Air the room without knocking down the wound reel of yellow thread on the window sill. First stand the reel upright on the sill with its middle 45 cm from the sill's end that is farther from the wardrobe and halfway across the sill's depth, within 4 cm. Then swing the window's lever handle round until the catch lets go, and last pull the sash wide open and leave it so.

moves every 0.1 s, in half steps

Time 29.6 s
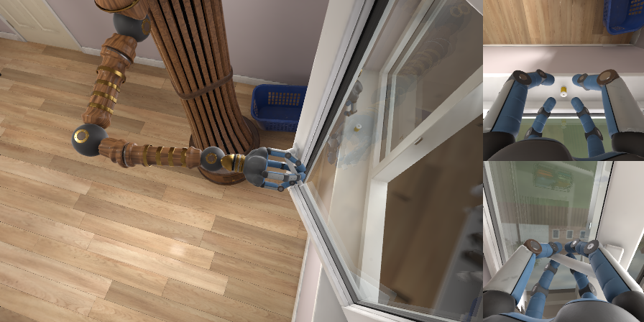C566 R528702325598510483519435574014t500483679i517500679m500517679r483501679e357684358 L599768434510599497453508588054t500537679i537500679m500463678r463500679e606658532

R401496447497486505500t500505498
R404496442497488505500r505494498
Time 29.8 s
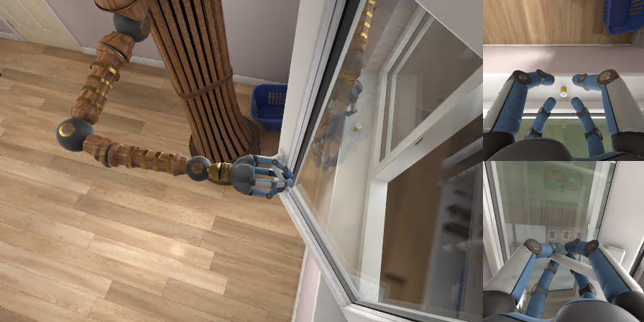C566 R518702320599512488517437576014t500483679i517500679m500517679r483501679e349677359 L600768434510599497453508588054t500537679i537500679m500463678r463500679e606658532

R407496437495488504500
R409496433494488503500
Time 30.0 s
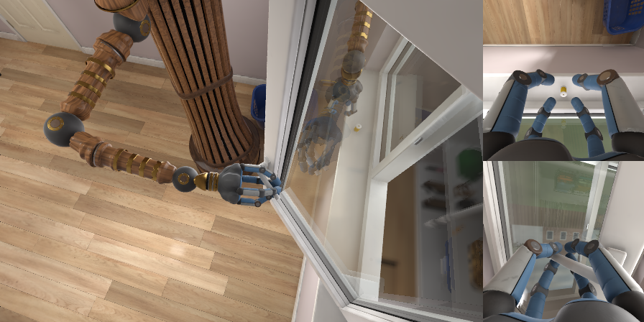C566 R508702314599513493514438577014t500483679i517500679m500517679r483501679e344671360 L599768434511599497453508588054t500537679i537500679m500463678r463500679e606658532

R414496429494488503500
R416496426495486504500r505493498
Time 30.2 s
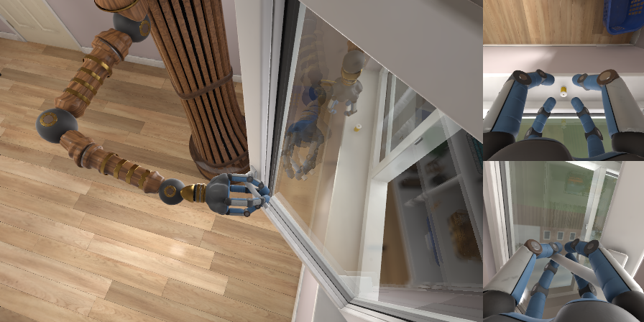C566 R499702306599514497511440579014t500484679i517500679m500517679r483501679e342667361 L599768434511599497453508588054t500537679i537500679m500463678r463500679e606658532

R423496425495486504500
R429496427495486501500t500504498
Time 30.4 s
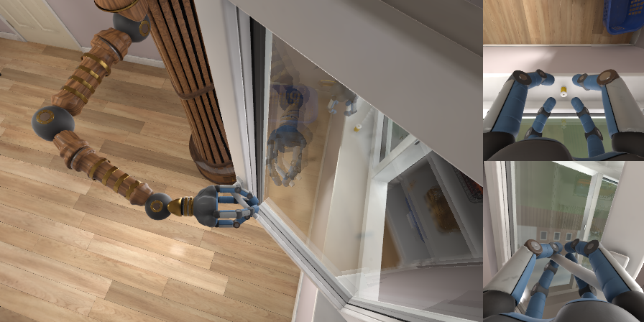C566 R490702299599516502508441581014t500484679i517500679m500517679r484500679e342665361 L599768434511599497453508588054t500537679i537500679m500463678r463500679e606658532

R437496429495488501500r504494497
R446496434496488502500
